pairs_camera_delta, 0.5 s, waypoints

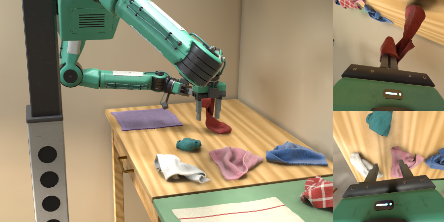R 149 18 1749, -2 96 28, 93 -9 35, 61. L 153 -62 2032, 90 31 -30, 31 2 95, 4. Base. Camera 846, 0 -95 -30

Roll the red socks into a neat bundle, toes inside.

R: position x=+0 y=+0 z=+0 | L: position x=-2 y=-11 z=-5 rotation rx=-20.1 ry=-5.4 rz=+1.8 grip=-3 | base forward=+0 left=+0 turn_left=+0.0
